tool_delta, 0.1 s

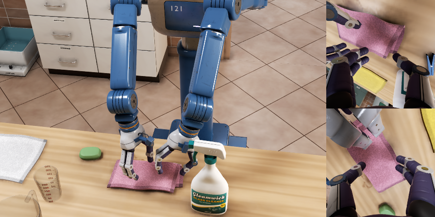R -116 1054 944, 16 97 -18, -58 -6 -81, 69, tips 0 -43 146, 12 43 147, -12 43 147. L -22 1047 922, -34 93 -13, 94 35 4, 54, tips 0 37 145, 12 -35 147, -12 -35 147. Camera 1113, -3 66 75, 100 5 0

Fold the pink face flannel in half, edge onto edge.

R505497509500500500501t500500500i500500500m500500500 L500500510501499512500t500500500i500499500m500499500
